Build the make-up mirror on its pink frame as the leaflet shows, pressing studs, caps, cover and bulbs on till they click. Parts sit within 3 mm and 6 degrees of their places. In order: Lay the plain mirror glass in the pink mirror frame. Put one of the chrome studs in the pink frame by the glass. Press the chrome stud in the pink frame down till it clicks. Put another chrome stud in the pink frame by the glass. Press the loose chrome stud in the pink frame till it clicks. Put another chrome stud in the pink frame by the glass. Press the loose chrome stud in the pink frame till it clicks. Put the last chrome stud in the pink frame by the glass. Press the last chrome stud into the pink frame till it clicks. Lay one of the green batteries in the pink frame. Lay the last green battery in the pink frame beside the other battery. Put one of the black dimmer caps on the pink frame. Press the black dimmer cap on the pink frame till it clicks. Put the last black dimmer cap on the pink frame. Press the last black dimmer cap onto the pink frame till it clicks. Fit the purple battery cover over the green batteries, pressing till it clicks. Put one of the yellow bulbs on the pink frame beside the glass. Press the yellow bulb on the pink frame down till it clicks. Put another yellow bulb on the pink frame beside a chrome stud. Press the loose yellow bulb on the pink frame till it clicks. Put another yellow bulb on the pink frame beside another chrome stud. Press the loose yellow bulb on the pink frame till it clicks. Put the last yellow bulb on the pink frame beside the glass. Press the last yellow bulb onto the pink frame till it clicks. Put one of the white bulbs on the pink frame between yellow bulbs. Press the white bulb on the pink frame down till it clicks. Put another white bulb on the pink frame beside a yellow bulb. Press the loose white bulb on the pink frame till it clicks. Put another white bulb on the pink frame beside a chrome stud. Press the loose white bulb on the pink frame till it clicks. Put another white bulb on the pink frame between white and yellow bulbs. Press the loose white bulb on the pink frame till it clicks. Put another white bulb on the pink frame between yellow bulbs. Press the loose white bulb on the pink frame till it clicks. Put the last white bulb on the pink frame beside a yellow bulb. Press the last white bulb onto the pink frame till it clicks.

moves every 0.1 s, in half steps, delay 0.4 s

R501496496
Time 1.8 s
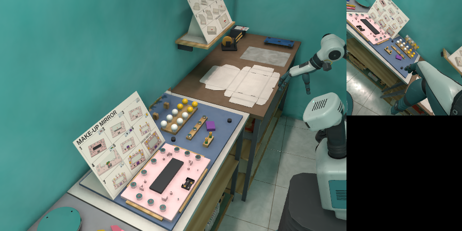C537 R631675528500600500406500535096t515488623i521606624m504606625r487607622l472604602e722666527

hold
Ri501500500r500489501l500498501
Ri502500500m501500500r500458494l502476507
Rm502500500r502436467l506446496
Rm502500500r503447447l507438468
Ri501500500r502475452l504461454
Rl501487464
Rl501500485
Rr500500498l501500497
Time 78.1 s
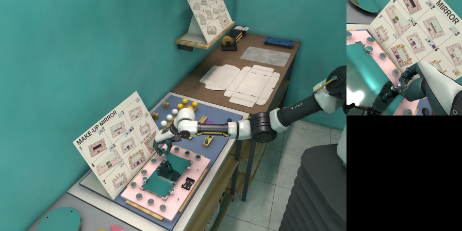C537 R483735495500600500402500518013t515533625i524560625m506562625r490542556l478541551e583680469

Ri498491497r500501500l500501500
R504496501
hold
R504496501
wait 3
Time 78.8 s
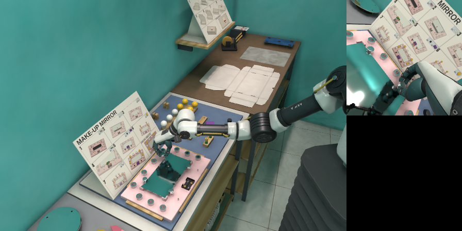C537 R483735495500600499401500517013t515533625i524559625m506562625r490543556l478542551e583680469

R503498496
R503500496
R503502496
R502504498
R502504498
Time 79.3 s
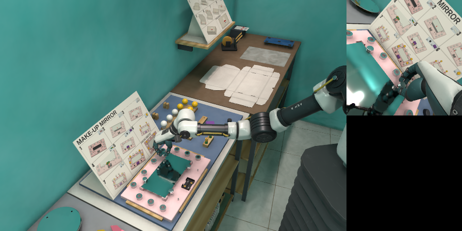C537 R483735495500600499401500517013t515533625i524559625m506561625r490543556l478542551e583680470

R502506498
R502506498
R502506498
R502502498
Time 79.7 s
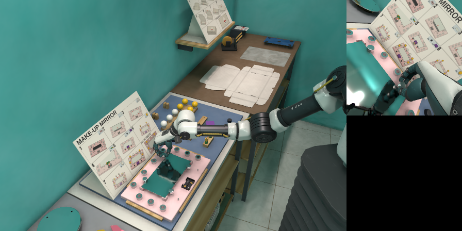C537 R483737495500600499401500517013t515533625i524559625m506561625r490543556l478542551e583680469

R502498498
hold
Rt501515495m500496498
hold
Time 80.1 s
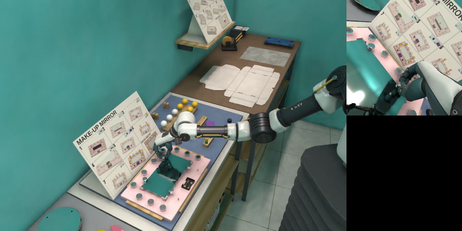C537 R483739495500600499401500517013t516532625i524559625m506561625r490543556l478542551e583680469

Rt501511497i498493498m500497499
Rt500504499i499498499m500499500
Rt500499500i500501500m500501500
Rt500497500i500503500m500503500
R502494498t501495500i500505500m500505500
